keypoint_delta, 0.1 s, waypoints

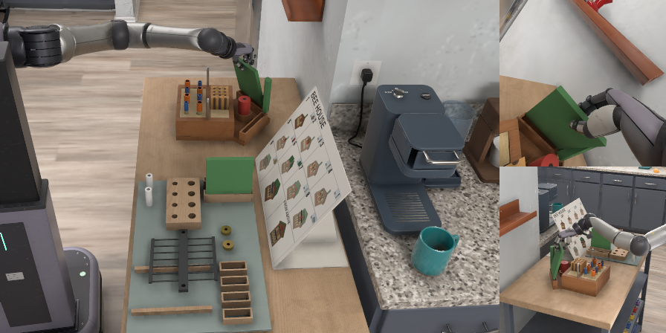R 39 893 1532, 24 95 20, 74 -31 60, 7, tips 13 29 105, 20 50 105, 5 49 105, -8 36 47. Base. Camera 1897, 4 65 76, 100 -6 0

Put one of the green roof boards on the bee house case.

R500501500505498504494503495t502512496i499494498m500494497r500500500 B500499500
